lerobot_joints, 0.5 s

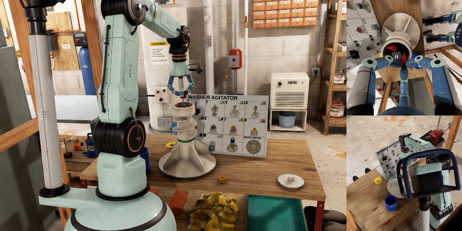R joints 13 2 103 3 66 -149, 399 -87 1065, 0 0 -100, -71 70 0, 11, tips 0 -14 132, 11 6 132, -12 7 132. Torso joints 223. Base. Camera -771 -386 1409, 90 26 -33, 26 -96 -7
{"j1.pos": 12.9, "j2.pos": 2.2, "j3.pos": 102.7, "j4.pos": 2.6, "j5.pos": 65.7, "j6.pos": -149.3, "grip.pos": 8, "thumb_x.pos": 0.0, "thumb_y.pos": -13.9, "thumb_z.pos": 131.8, "index_x.pos": 11.3, "index_y.pos": 6.2, "index_z.pos": 131.7, "middle_x.pos": -11.7, "middle_y.pos": 6.6, "middle_z.pos": 131.7, "t1.pos": 223.3, "forward.pos": 0.0, "left.pos": 0.0, "turn_left.pos": 0.0}

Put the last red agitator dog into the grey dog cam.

{"j1.pos": 12.9, "j2.pos": 4.3, "j3.pos": 106.2, "j4.pos": 2.9, "j5.pos": 60.3, "j6.pos": -148.4, "grip.pos": 0, "thumb_x.pos": 0.0, "thumb_y.pos": -12.8, "thumb_z.pos": 130.9, "index_x.pos": 8.4, "index_y.pos": 4.4, "index_z.pos": 129.8, "middle_x.pos": -10.1, "middle_y.pos": 5.8, "middle_z.pos": 130.6, "t1.pos": 223.3, "forward.pos": 0.0, "left.pos": 0.0, "turn_left.pos": 0.0}
